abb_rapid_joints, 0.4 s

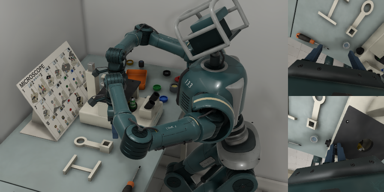R joints 100 23 -84 101 -79 98 -124, 416 -44 173, 0 0 -100, 38 -92 0, 10. L joints 107 44 -90 115 -75 95 76, 389 155 178, 1 0 -100, 8 -100 0, 84. Torso joints 291. Base. Camera 142 1357 1161, 9 -82 -56, -99 -11 -1
T_ROB_R: MoveAbsJ [99.6,23.0,-84.1,100.6,-79.5,97.6,-123.7], vmax, fine, tool0;
T_ROB_R: g_MoveTo 9.7;
T_ROB_L: MoveAbsJ [106.7,44.5,-90.1,115.3,-74.6,95.3,75.8], vmax, fine, tool0;
T_ROB_L: g_MoveTo 83.8;
Set_torso [290.8];
Set_base [0.0,0.0,0.0];

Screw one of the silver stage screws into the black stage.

T_ROB_R: MoveAbsJ [101.4,23.2,-86.4,100.6,-78.2,95.8,-96.8], vmax, fine, tool0;
T_ROB_R: g_MoveTo 0.1;
Set_base [0.0,0.1,0.0];
